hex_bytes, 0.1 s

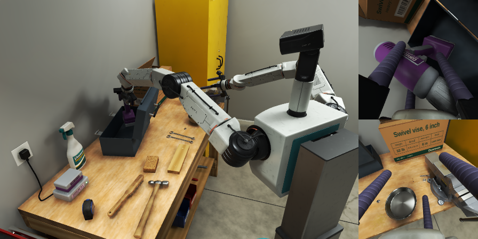R 173 658 1602, -77 34 53, 24 -62 75, 116. L -342 632 1408, -19 78 60, 62 57 -54, 77. Camera 873, -2 49 87, 100 3 0

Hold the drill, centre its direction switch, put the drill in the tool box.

8008007FF8008008000007E18488967DC7E88046ED
